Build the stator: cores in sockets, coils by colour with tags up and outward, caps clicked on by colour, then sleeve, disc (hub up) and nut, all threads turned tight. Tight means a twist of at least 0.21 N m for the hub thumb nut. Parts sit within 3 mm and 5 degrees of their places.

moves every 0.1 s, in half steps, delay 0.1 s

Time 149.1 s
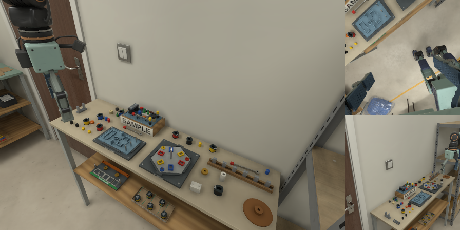C534 R425572361500600501562501421138e412487274

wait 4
Re510500499
hold
hold
hold
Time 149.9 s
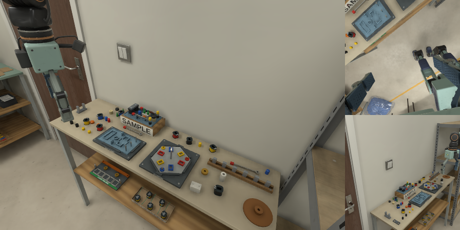C534 R425572361500600501562501421138e413487274

hold
hold
hold
B506501500
B517504500
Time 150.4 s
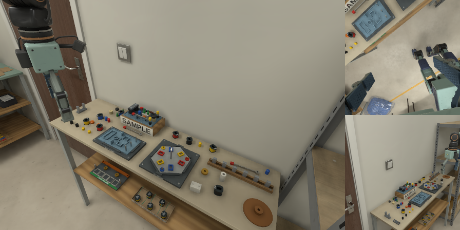C534 R425572361500600501562501421138e413487274

B531507500
B542509500
B551511500
B558512500
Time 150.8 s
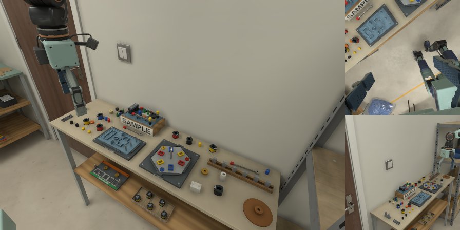C534 R432572370500600501562501421138e420487283

B561513500
B561513500
B557512500
B552511500
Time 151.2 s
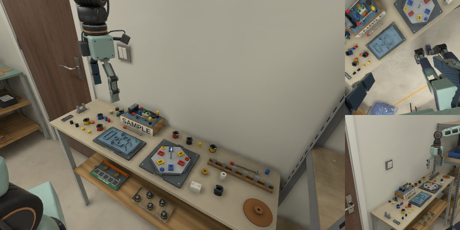C534 R450572390500600501562501421138e438487304

B542509500
B531507500
B520504500
hold
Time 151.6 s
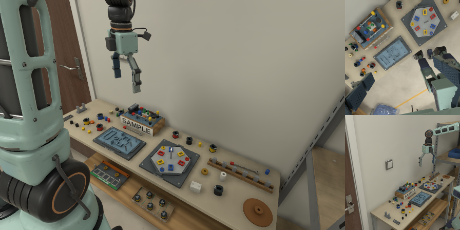C534 R462572405500600500562501421138e450487319

hold
hold
hold
hold
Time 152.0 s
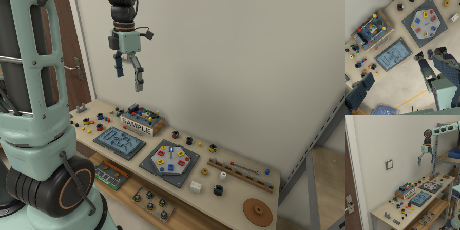C534 R463571406500600501562501421138e452487320

hold
R502500498500500500460
R517500496500506500460
R536500491500512500460
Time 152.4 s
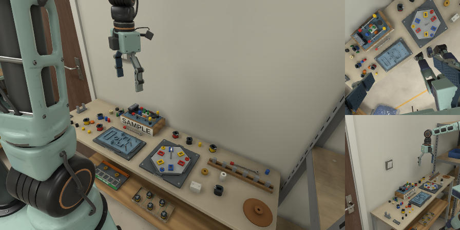C534 R464572406500600501562501421136e452487320

R565504482500522500460
R592508476500532500460
R606518474500536500460
R611532472500538500460
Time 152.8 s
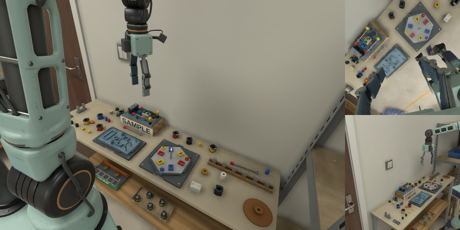C534 R477572403500600501548501412085e453487320

R609546472500538500460
R611560472500538500466
R609574472498536498500
R611586472498538498500
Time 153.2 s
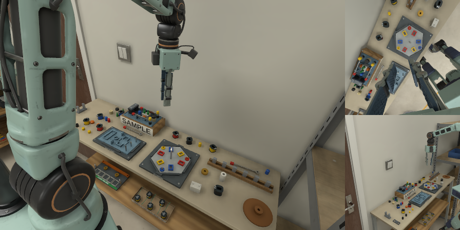C534 R501582397499600501522501402027e459489324

R609590472500538498500
R609594472500538498500
R609594472500536498500
R611596472500536498500
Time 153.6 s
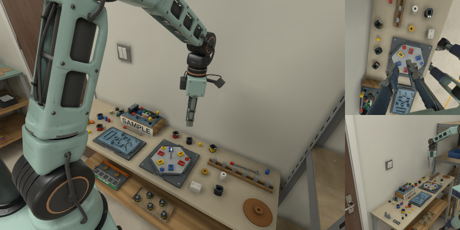C534 R525601391499600500493500400022e472494333

R613596472500538498500
R608592474500538498500
R602584475501536496500
R592574478501530496500
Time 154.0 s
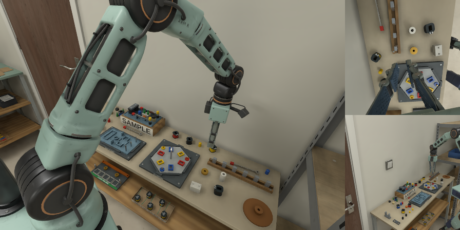C534 R547620386499600500469499405022e489506343

R562558486500520498500
R533544494500512498500
R512528500
R502516502
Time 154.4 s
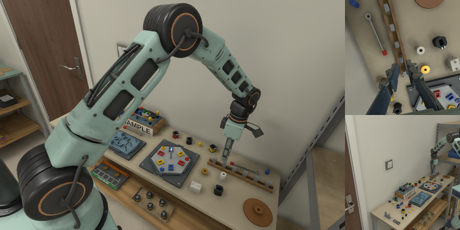C534 R564636381499600499450499413022e500516347

R500508502
hold
hold
hold
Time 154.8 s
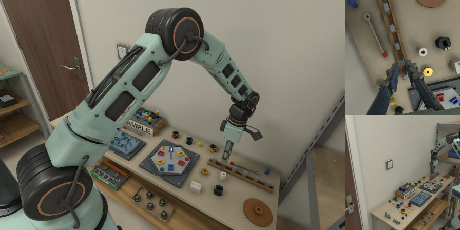C534 R564638381500600500450500414022e501517348

R502504498
R504512497
R504522497
R502528498
R500524500
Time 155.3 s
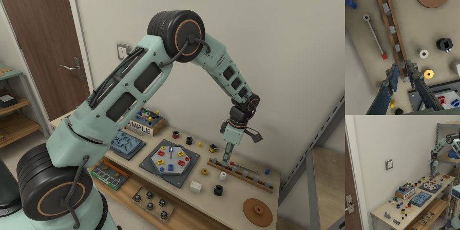C534 R565640381500600500450500413022e502519348

R500518500
hold
hold
R500498500502500500478
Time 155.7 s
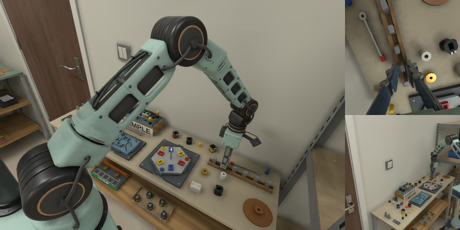C534 R565645381500600500450500413022e504521349

hold
R500500500
hold
hold
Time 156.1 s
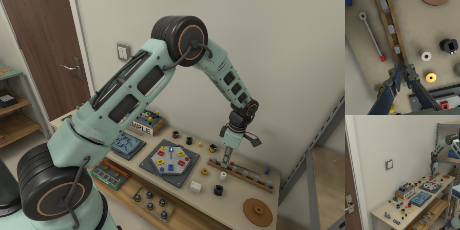C534 R565644381500600500450500413009e504520348

hold
hold
hold
R500484502
R494464503500496500500
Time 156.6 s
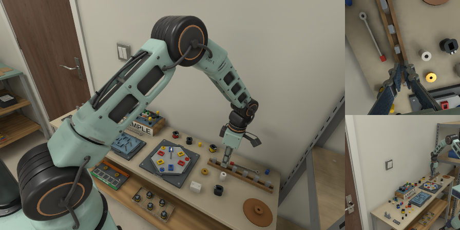C534 R565644381500600500450500413009e504521348

R475440509500482500500
R450428516500466500500
R416446525498448500500
R389472534498430500500
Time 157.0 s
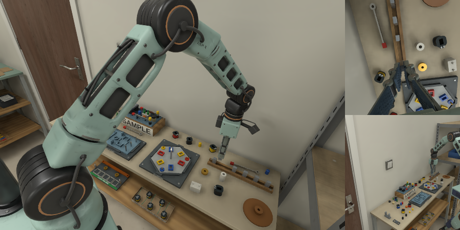C534 R557631383500600501466501406009e497513345

R374492540500420502500
R374500540500418502500
R384518535500426502500
R403532532500438502500
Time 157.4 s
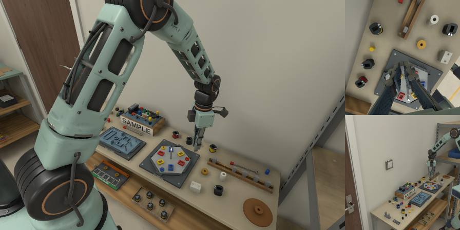C534 R530630392501600500525500403009e485503343

R435536522500458502500
R466530510500478502500
R486516502
R498504502
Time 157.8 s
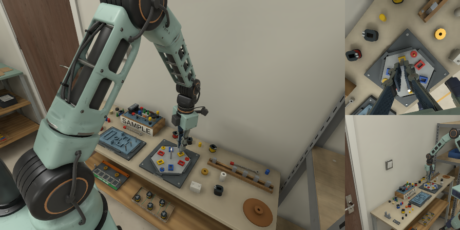C534 R518637395500600500550500413009e483504346

hold
R500500500500500500500
R500502500
R504504499
R508506497
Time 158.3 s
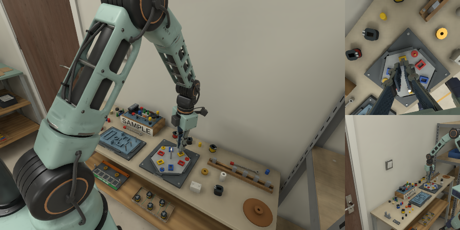C534 R518637396500600500550500413009e483504346

R506508497
R502508500
R500508500500500498500
R500506500
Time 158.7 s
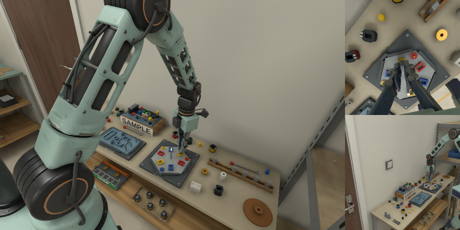C534 R519639395500600500550500413009e484505346

R500508500
R500508500
R500506500
R500502500500500500510
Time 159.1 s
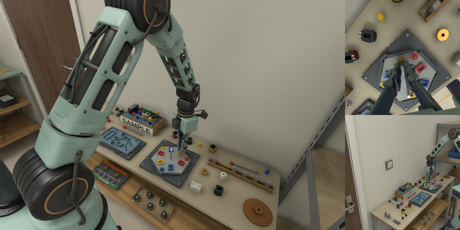C534 R519641395501600500550500413009e484505347

R500502500500500500509
hold
R500500500
hold
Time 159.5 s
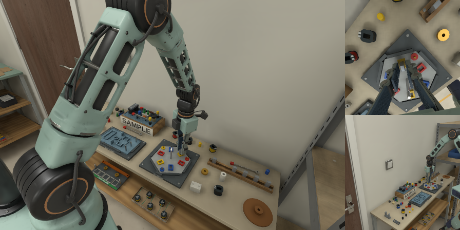C534 R519641395501600500550500413018e485506347

hold
R500482500
R500464500
R500452500
R502454500500502500500
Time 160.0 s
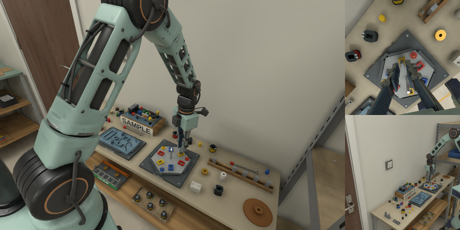C534 R519636395501600500550500413018e483504346

R519472494500510500500
R540490487500522500504
R574500475500540502500
R602502463500554502500
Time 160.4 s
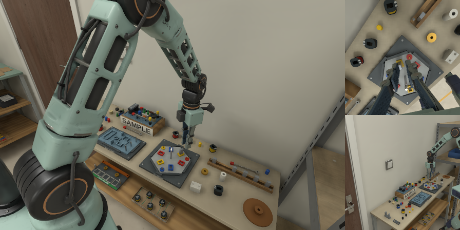C534 R523631394501600500543500410019e482502343

R621502455500564500500
R629500454500570498500
R631500455500572498500
R629504454500570498500
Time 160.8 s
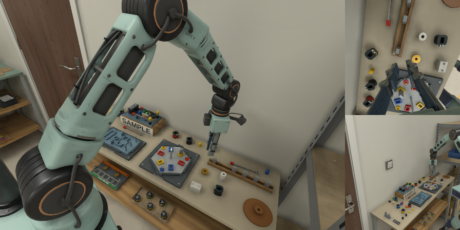C534 R548631385500600500498500400022e492507343

R608516460500558500500
R583528471500544498500
R548532484500528498500
R521528493500512498500
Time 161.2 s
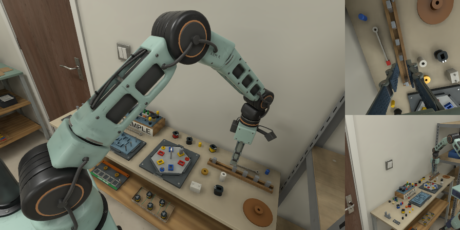C534 R573635376499600500452500412022e504518345

R506518499
hold
hold
R498498500
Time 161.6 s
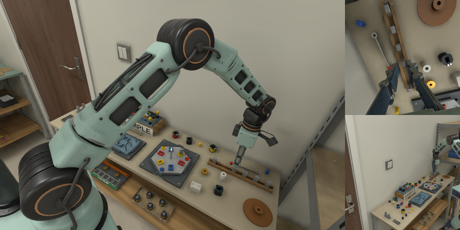C534 R575638376500600500450500414022e507521346

R498500500
R500506500
R500512500
R500522498
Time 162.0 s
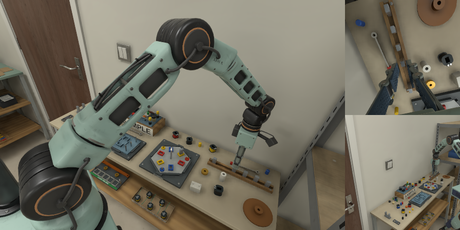C534 R574639376500600500450500413022e507521346

R500528498
R500524500
R498516500
hold
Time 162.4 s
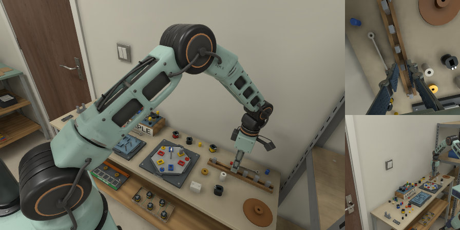C534 R574644375500600500450500413022e508524346

R500502500
hold
R500500500500500500478
hold
hold
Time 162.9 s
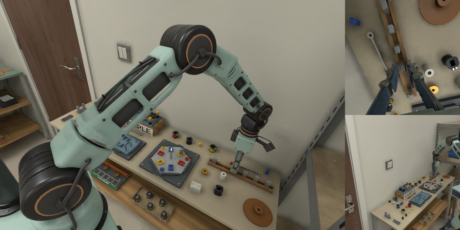C534 R574644375500600500450500413022e508524347

hold
hold
hold
hold
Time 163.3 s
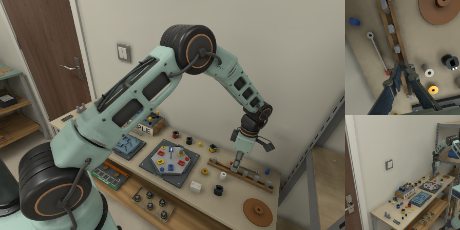C534 R574644375500600500450500413009e508524346

hold
R500484500
R498464500
R484448502
R463444505
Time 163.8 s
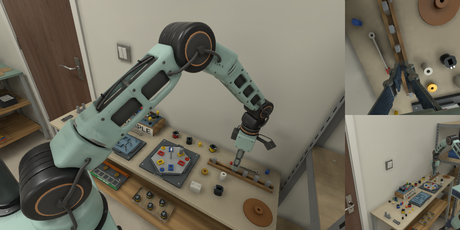C534 R574641375500600500450501413009e507522346

R430460509
R399484513
R377496516
R369498515
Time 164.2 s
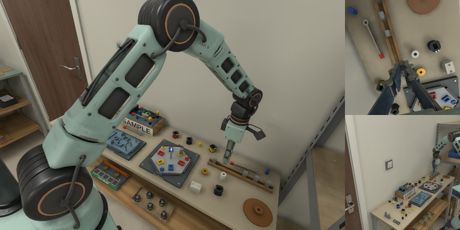C534 R560633377501600501450501413009e496511344

R365500514
R369500515
R389506514
R416514511
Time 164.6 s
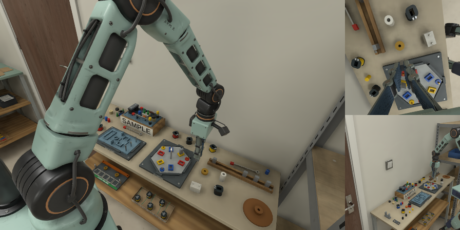C534 R531633381501600501450501413009e480501343

R453520506
R477524503
hold
R500506500
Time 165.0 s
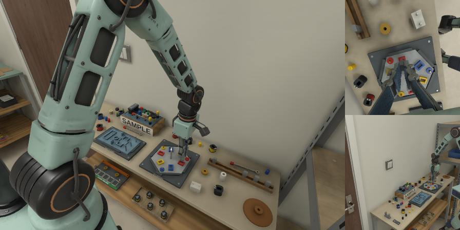C534 R518637382500600500450500413009e476500344

hold
hold
hold
R500502500
R500508500
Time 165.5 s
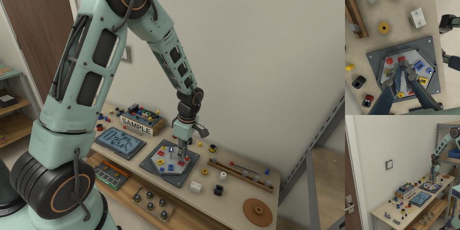C534 R518638382500600500450500413009e476500345

R500510500
R500508500
R500506500
R500508500
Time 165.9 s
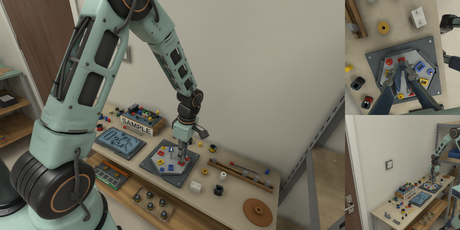C534 R518639382500600500450500413009e477501346

R500508500
R500506500
R500504500
R500504500500500500510
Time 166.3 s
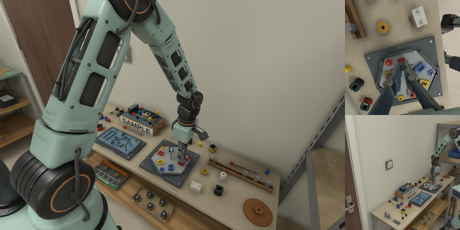C534 R518641382500600500450500413009e478502346

R500502500500500500509
hold
hold
hold
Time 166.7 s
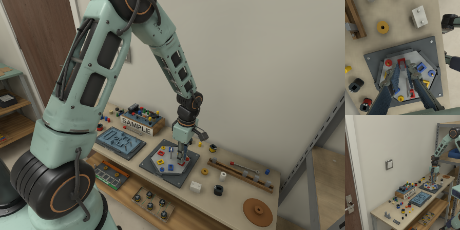C534 R518641382500600500450500413018e478502347

hold
R500482500
R500464500
R500452500
R506454499
